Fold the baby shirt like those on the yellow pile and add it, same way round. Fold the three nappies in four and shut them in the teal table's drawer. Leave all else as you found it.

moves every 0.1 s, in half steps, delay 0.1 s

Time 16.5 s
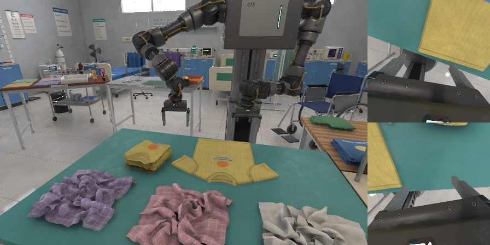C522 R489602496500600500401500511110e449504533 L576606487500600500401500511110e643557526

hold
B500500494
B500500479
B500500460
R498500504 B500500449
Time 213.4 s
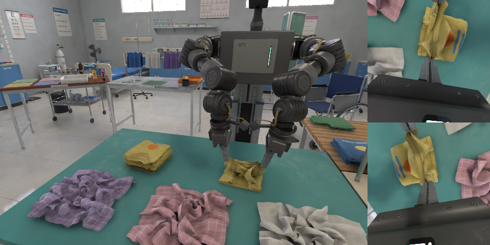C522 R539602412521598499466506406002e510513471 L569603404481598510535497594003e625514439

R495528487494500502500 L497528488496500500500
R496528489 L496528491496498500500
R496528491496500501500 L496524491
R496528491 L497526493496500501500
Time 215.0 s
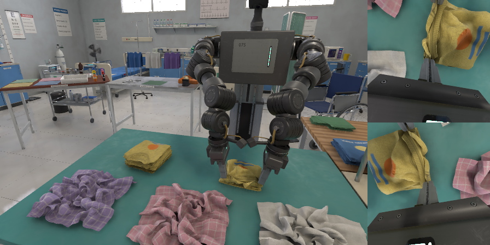C522 R537616408520598494465501406002e517524470 L568616399480598506535502594003e617525443

R496506491496500501500 L499506492496498501500
R496506489494500502500 L498506490494498502500
R496506489494500500500 L496506489494500500500
R493506488492502501500 L495506487492500501500
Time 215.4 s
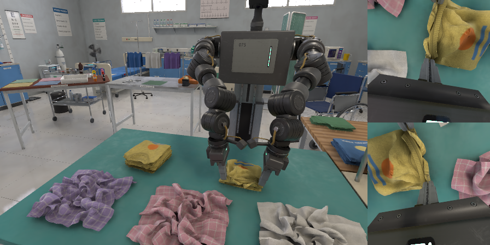C522 R537617406519598493465500406002e518525470 L567617398479598504534504594003e618526443

R496506489 L495506487
R496504489494500502510 L497504486494500502510
R498502490496500501506 L497502488494500502505
R496500491494500502515 L501500491494498502515
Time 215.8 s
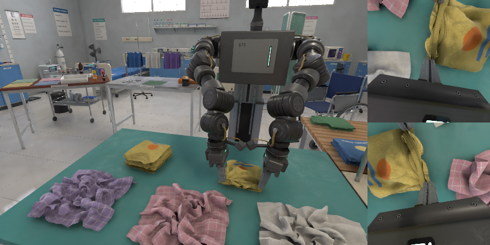C522 R536618404519598489465496406002e517526471 L566618396479598500534508594003e617527444

R497500493 L500500494
R498498494496500501514 L498498494496500501518
R497498493496500501500 L497498493
R497498493 L499496492496500501500
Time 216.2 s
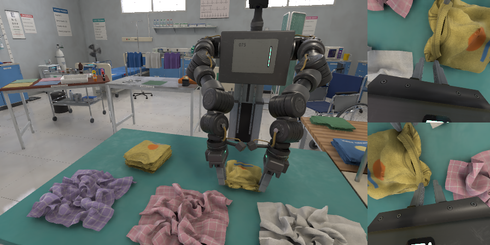C522 R535618403518597486465493407024e517526471 L567619394478597497534510594024e618527443

R497494493496500500500 L499494492496500501500
R497490493494502500500 L501490491494498500500
R496482489493502503500 L500484489494498500500
R494478490494502502503 L497478488494498500503
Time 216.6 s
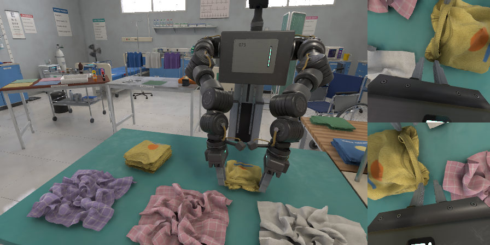C522 R534617401517597483464490407024e515526471 L566618393477597494533513593024e619526442

R494474491494500502500 L497474488494500502500
R494474491494500500504e477474501 L501474491494500502504
R495474493 L503474492494500502500
R494476496496500501500 L502476495e515474490
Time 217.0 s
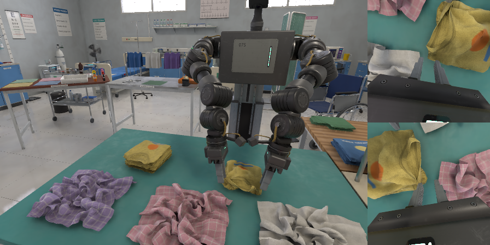C522 R534613399516597479464486408028e512522471 L566613391476597490533517593028e622523441

R497480503 L506480498
R497482508 L510482505
R495484519502500499500 L515482511502500499503
R495482526504498499503 L520482518504498499500
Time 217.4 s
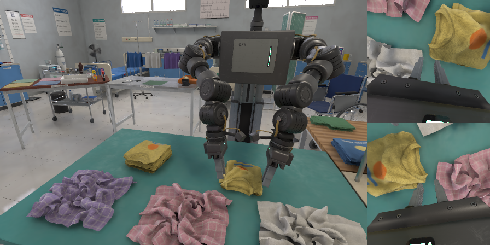C522 R533609399515596478464484408028e508518471 L567609390476596489533519593028e625519439

R495482536504498500500 L527482526
R495482543504498500500 L531482531504498499500
R496484551504496500500 L537484535506498498500
R495482553504496500500 L539484538507498497500
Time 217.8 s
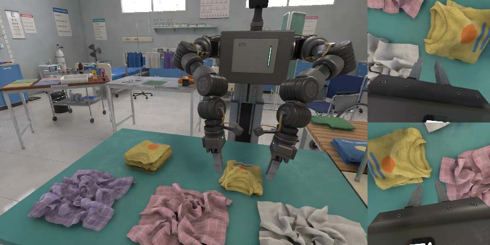C522 R532606405515597480465486407031e501515473 L572606394477597490532517593031e634515436

R495484558506496500500 L542484541507498497500
R496484562506496500503 L544484545507498497503
R496486566508496499500 L547486548507498497500
R496484566506496500500 L547486548507498497500
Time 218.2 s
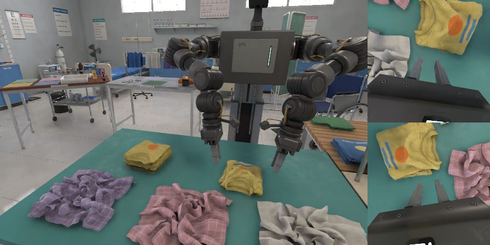C522 R531603416516597484467489406031e492511477 L579603402478597494531513594034e644511434

R496486566506496500500e459478521 L547486548507498497500e554482496
R496488566506496500500 L547486548507496497500e552480497
R495488564508496499500 L545488549507496497500
R495488564508496499500 L544490547507498497500
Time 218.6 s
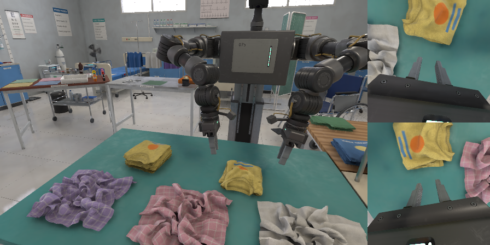C522 R530601428516598487470493405034e484508481 L588601410480598498529508595034e654508433

R497490559506496500500 L540490542507498497500
R498492555506496500500 L537490539507498497503
R497494546 L531492535506498498500
R499494541504498500500 L530494531506498498500
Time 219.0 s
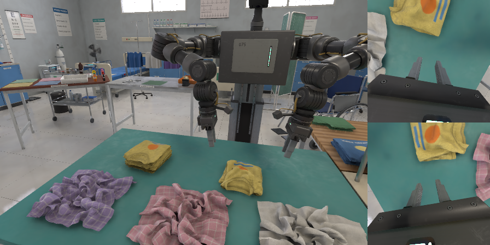C522 R529599439516598492472497404034e478506485 L596599419482598502527503596034e663507433

R499496535504498500500 L523496525
R500496526504498500500 L518498519504500499500
R500498515 L511500511
hold
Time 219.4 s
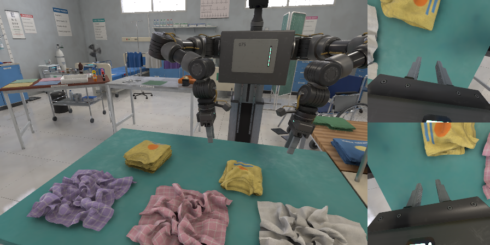C522 R529598446516598495473499404034e475505487 L600598424483598504527501596037e667506433

hold
hold
R507502495 L490502502
R513504490 L480504504
R523508487 L469508504
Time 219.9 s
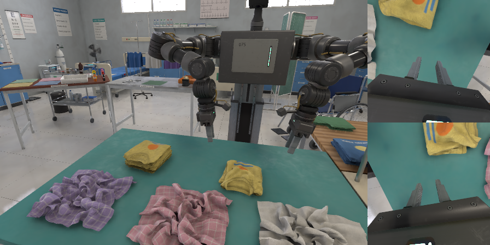C522 R529598447516599495473500404034e475505487 L600598424483598505527500596037e668506433

R528510483 L465510503500500500497
R531514481501502497500 L458512504
R535514480 L455514505501502502500
R535516480 L453516506
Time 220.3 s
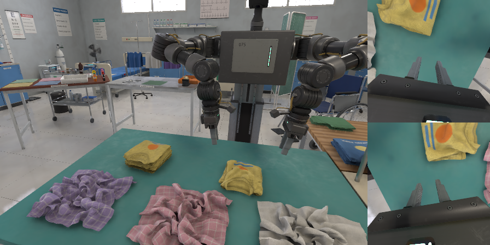C522 R534599443517598495473500404034e480507484 L594600425483598505527500596034e661508433

R534516478 L453516506e454510499
R532518479 L455516505e453508501
R533518480 L457518504e457510504
R529518482499502498500 L461520505
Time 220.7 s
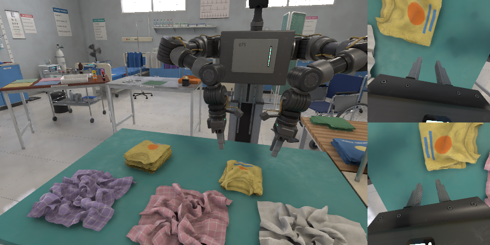C522 R540603440518598496473501404034e486510480 L585603426482598505528500596034e653510433

R525520486 L467520504499500503500
R521518487 L475518503
R516518492 L482518503
R510518494e515504494 L488518503500502500500
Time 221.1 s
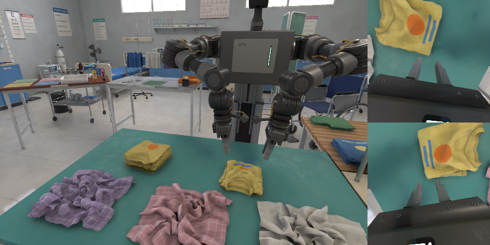C522 R545606437518598495472501404034e491513478 L579606427482598505528500596034e647513433

R506520498e509508496 L493520503
R504522499e506510500 L494522502
R503524501 L496524501
R504522500 L497522499
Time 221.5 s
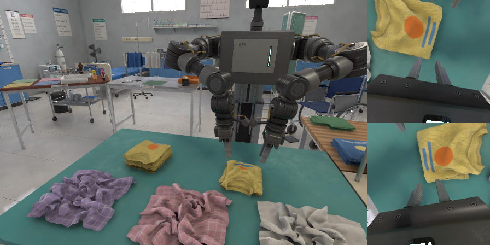C522 R547610436518598495472501404034e493515477 L577610427482598505529500596034e645516434

R503522501 L498520501
R502516499 L498516501
R500512500 L498512501
L500508500
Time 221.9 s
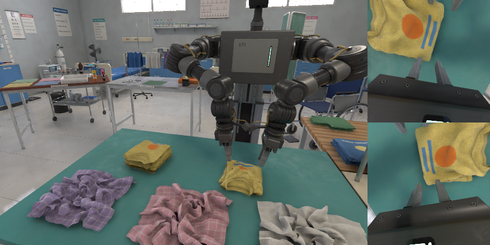C522 R547614436518598495472501404034e494518476 L577614427482598505529500596034e643519434

R500504500
hold
hold
hold
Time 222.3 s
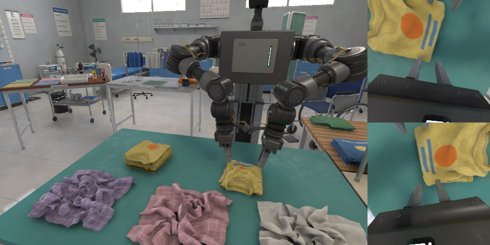C522 R547615436518598495472501404034e494518476 L577615427482598505529500596034e643520434

R503504501 L500502500
R503508501 L498508501
R504514500 L498514501
R504516499 L496518501
R504520499 L496520501
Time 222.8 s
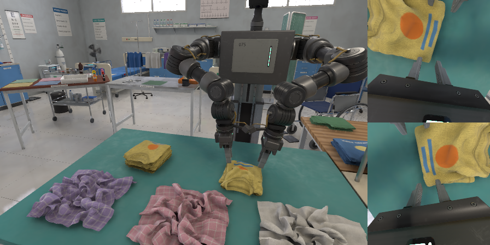C522 R548616436518598495472501404034e495519476 L576616427482598505529500596034e643520434

R502518499 L496520501
R502516499 L496516501
R502512499 L498510501
L499506503
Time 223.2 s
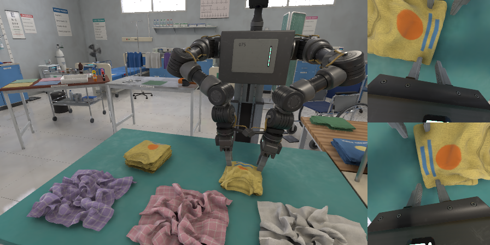C522 R548620435518598495472501404034e496522476 L576620427482598505529500596034e642523435

hold
R500500500
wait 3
R500502500 L500502500
R500504500 L500504500
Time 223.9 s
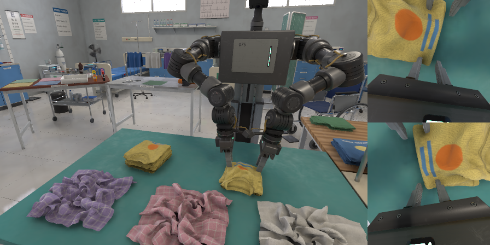C522 R548621435518598495472501404034e496523476 L576621428482598505529500596034e642524435

R502506499 L498506501
R502506499 L498508501
R503506501 L498508501
R501506502 L500508500
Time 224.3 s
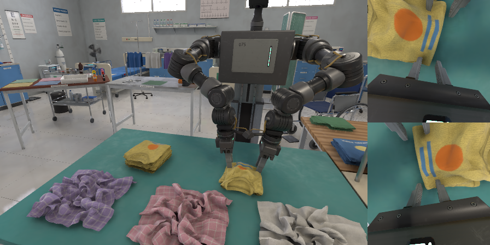C522 R549622435518598495472501404034e497523476 L575622428482598505529500596034e641524435

R503506501 L498508501
R500506500
L500506500
R500506500
L500506500
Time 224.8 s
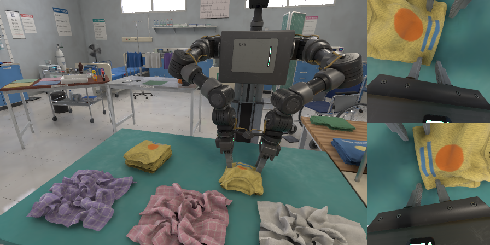C522 R549622435518598495472500404034e497524476 L575622428481598505528501596034e641525435

hold
R500506500
R500508500500500500495 L500506500502500499495
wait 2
R501506502
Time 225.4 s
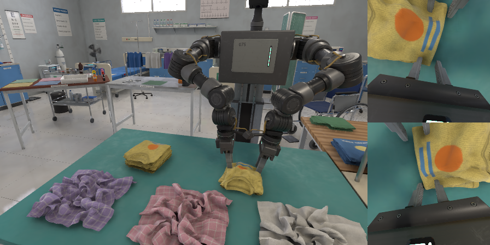C522 R549622435518598494471499404029e497524476 L575622427481598505528501596030e641525435

R501506502502500499494 L501508502502500499495
hold
R501508502502500499494 L501506502502500499495
hold
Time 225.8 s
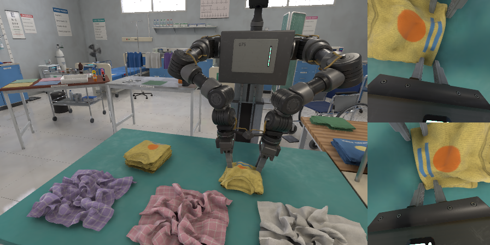C522 R549622435518598494471499404024e497524476 L575622427481598505528501596025e641525435

L501506502501500497497
hold
R501508502503498501494 L503508501501500497496
R501506502
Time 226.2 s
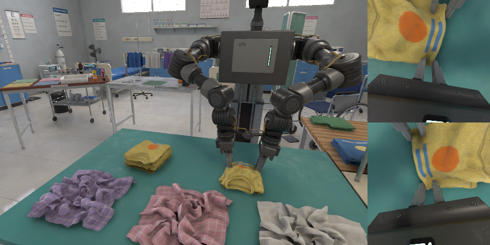C522 R549622435518598494471499404019e497524476 L575622427481598505528501596018e641525435

R501506502
R501508502502500499500
hold
hold
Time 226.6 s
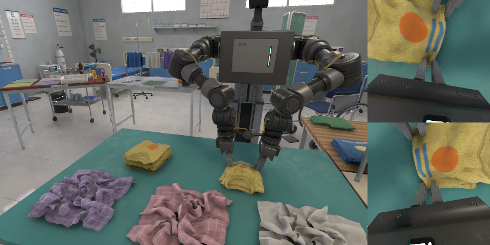C522 R549622435518598494472499404013e497524476 L575622427482598505528501596014e641525435

R501506502502500499493 L501508502500500500493
R501506502502500499493 L501508502502500499493
R501508502502500499493 L503508501502500499493
hold
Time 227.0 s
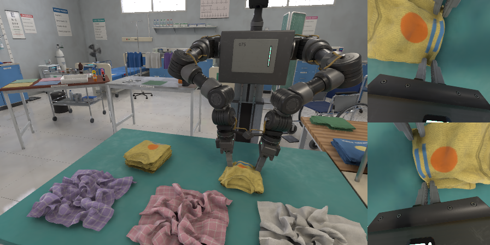C522 R549622435518598494472500404005e497524476 L575622427481598504528501596007e641525435

hold
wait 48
R499502498500500500500 L499502498500500500500
hold
hold
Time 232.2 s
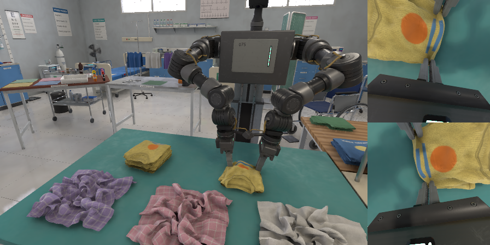C522 R549622435519598494472499404005e497524476 L575622428481598505528501596005e641525435

L500504500500500500495
L500502500
R500500500 L500500500
hold
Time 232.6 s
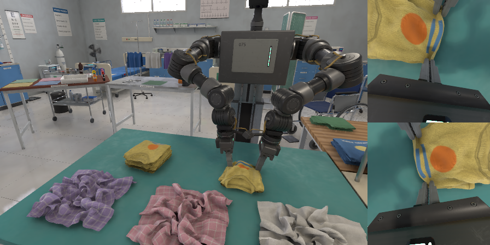C522 R549622435519598494472499404005e497524476 L575622428481598505528501596002e641525435

hold
hold
R500500500 L500500500
hold
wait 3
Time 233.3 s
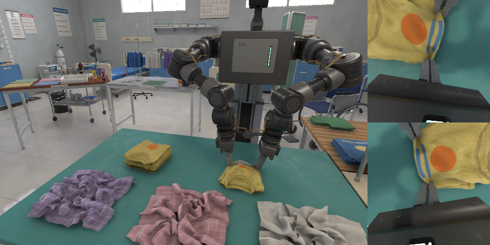C522 R549622435519598494472500404005e497524476 L575622428481598505528501596002e641525435

R500500500500500500504 L500502500500500500510
L500502500500500500508
hold
R500502500
L500500500500500500497
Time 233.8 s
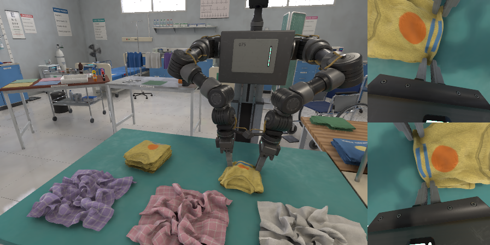C522 R549622435519598494472500404008e497524476 L575622428481598505528501596010e641525435

hold
L500500500500500500505
hold
hold
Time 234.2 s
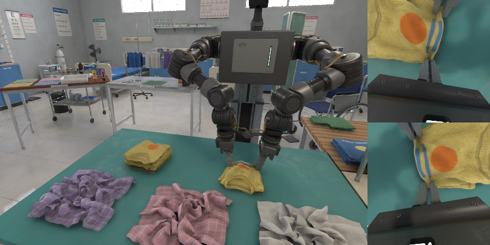C522 R549622435519598494472500404008e497524476 L575622428481598505528501596004e641525435

hold
R500500500500500500495 L500502500500500500495
hold
hold
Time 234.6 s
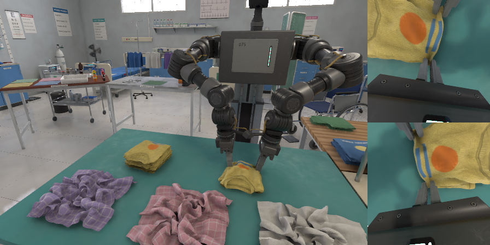C522 R549622435519598494472500404005e497524476 L575622428481598505528501596008e641525435

L500500500
hold
hold
hold
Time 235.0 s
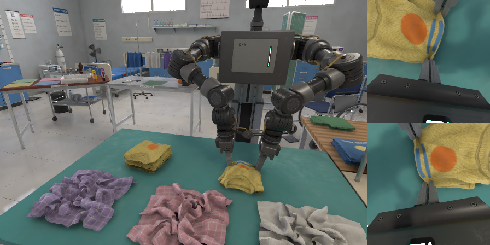C522 R549622435519598494472500404004e496524476 L575622428481598505528501596002e641525435

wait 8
R501500502 L502500499
R501494502503500501500 L501492497501500497500
R500484500 L501484497
R499476498 L499476498
R499472498 L502474499
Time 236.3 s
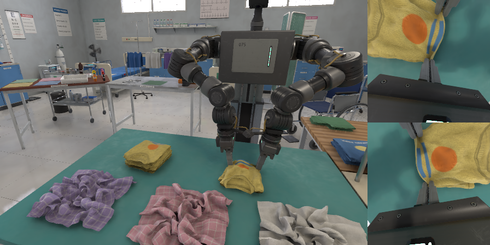C522 R549620435518598495472501404004e497523476 L575620427482598505528500596002e641524435

R499472498 L502472499
R500472500 L499472498
R498476501 L497474499
R497478499 L499476498
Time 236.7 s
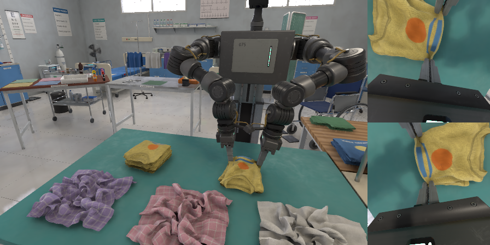C522 R549615435518598495472501404004e496520476 L575615427482598505528500596002e642521435

R499482498 L500482500
R502486499 L502486499
hold
R500498500 L500496500
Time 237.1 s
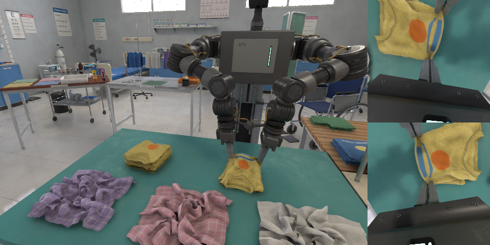C522 R549612435518598495472501404004e495517476 L575612427482598505528500596002e642518434

hold
hold
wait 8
R499494498 L499494498
R499488496 L499490496
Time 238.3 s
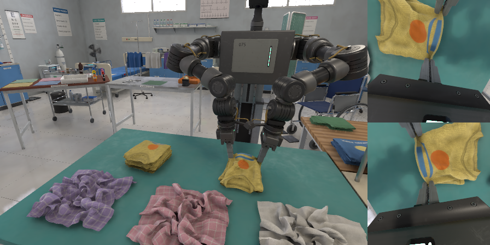C522 R549612435518598495472501404004e495517476 L575611427482598505528500596002e642518434

R498480494498500501500 L498482494498500501500
R498476494 L499478496
R497472493 L500472494
R497470493 L499470492
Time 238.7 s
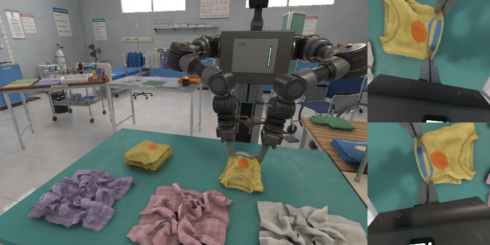C522 R548609434518598495472500404004e495515476 L575609426482598505528501596002e643516434

R496468491 L498466490
R496464491498500501500 L496464491498500501500
R499462492 L496462491
R499460492 L499460492
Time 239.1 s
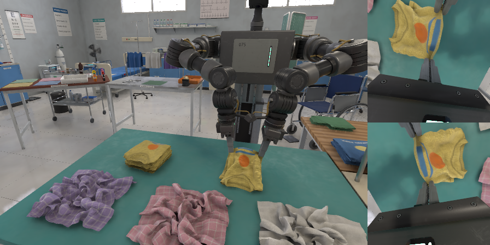C522 R548603432518598494472500404004e495511476 L574603424482598504528501596002e643512434

R498458490497500499500e498466501 L499458492498498501500e504466500
R496458491 L497458493
R497458493498500501500 L497458493498500501500
R498458494498500501500 L498460494
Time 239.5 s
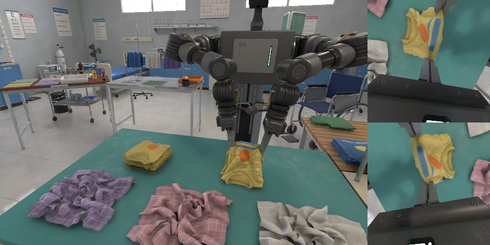C522 R547595430518598493472498404004e494506476 L574595423481598503528503596002e644507434

R498458494 L500460494498500501500
R499460496498500501500 L500460496
R500460496 L499460496
R501458497498500501500 L499458498498500501500
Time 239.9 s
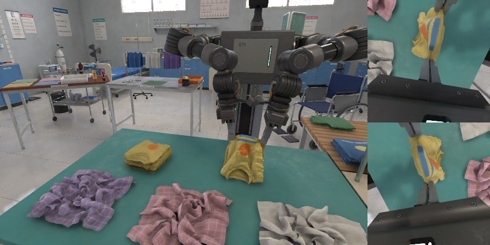C522 R547588429518598492472497404004e494501477 L574588421481598502528504596002e644502434

R499456498497500499500 L499456498
R499454498496500500500 L499454498496500501500
R499452498 L499452498497500503500
R499450498497500499500 L499450498497500503500
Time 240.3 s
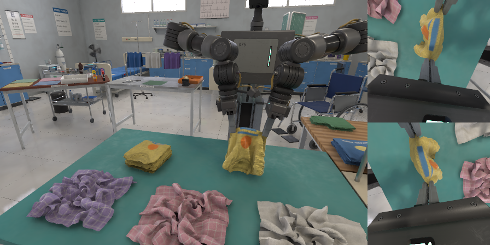C522 R547580429518598490472495404004e493496478 L574580421480598501528505596002e645497434

R499448498497500497500 L500448500499500503500
R499450498495500498500 L499450498497500503500
R499450498 L499450498e511464506
R500452500496502500500 L499452498497500503500
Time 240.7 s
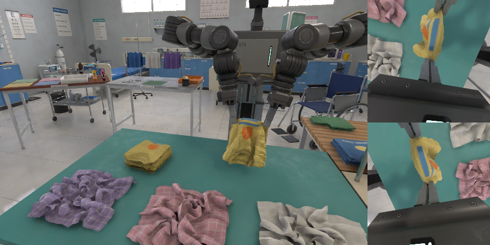C522 R547570428519597488472493404004e491491480 L573570421478598499528507596002e647492435

R500456500497502497500e495470510 L500456500497500503500
R500460500497500497500 L500460500498500505500
R499464498497500497500 L500464500
R499468498 L499468498
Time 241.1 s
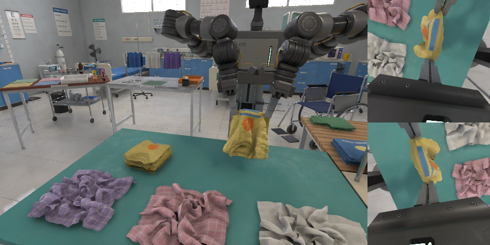C522 R546562428520597485471492405004e490485482 L573562421476597497527510596002e649486436

R500476500497500499500 L499474498499500503500
R500482500 L500482500
R500490500 L500490500
hold
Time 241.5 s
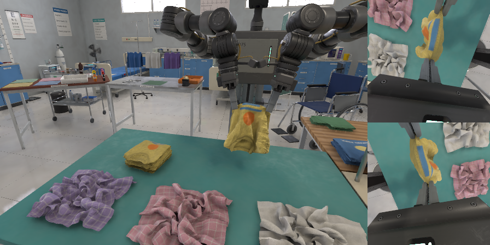C522 R546557428521597484471490405004e489482483 L573557420474596497527511596002e651484437

hold
R500500500 L500500500
hold
hold
